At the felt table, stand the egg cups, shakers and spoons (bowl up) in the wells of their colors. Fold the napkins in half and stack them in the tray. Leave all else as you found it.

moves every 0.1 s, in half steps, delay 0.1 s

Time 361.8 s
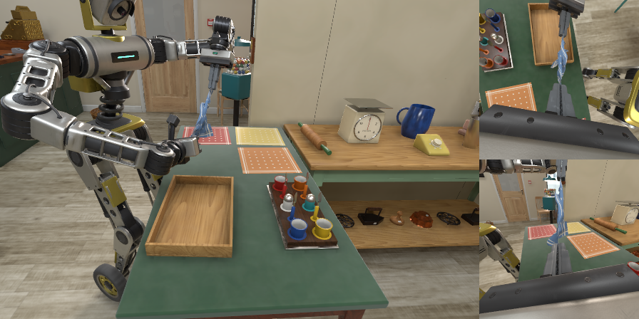C527 R464581445522515596596477482002e385547389 L475550487486591460405499531002e480523578

R498504495 L502496505
R500504496 L502496505
R500504496 L500498504
R498502495 L500498504
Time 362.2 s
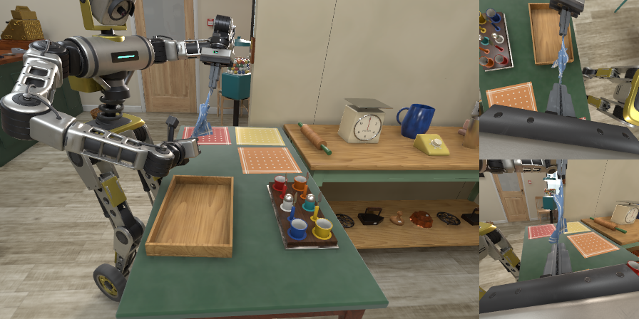C527 R464581444522515596596477482002e385547389 L475549488486591460405499531002e480523579

R498502495 L500496504
hold
hold
hold
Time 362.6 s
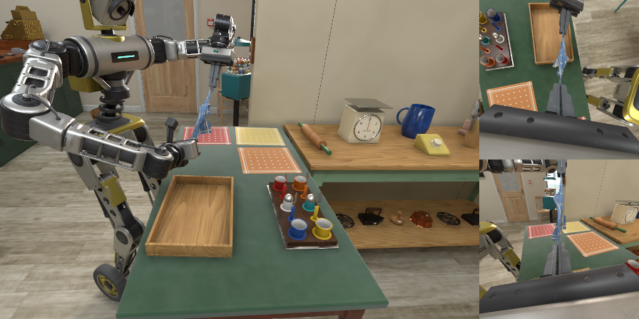C527 R463582443522515596596477482002e384547389 L475549489486591460405499531002e480522579

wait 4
R499502497 L501500503
R500504496 L500498504
R500504496 L502496505
R500502496 L502496505
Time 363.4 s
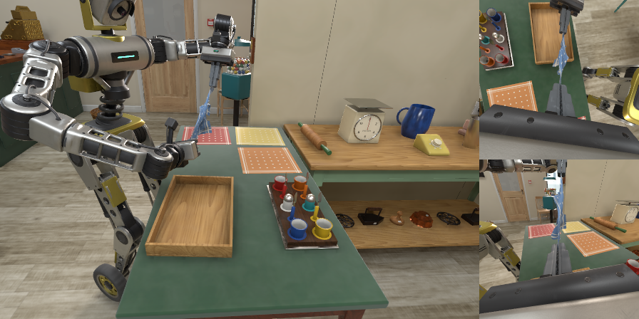C527 R463582443522515596596477482002e384547389 L475549490486591460405499531002e479522580

R498504495 L502496505
R498504495 L500496504
R498504495 L500496504
R500504496 L502496505
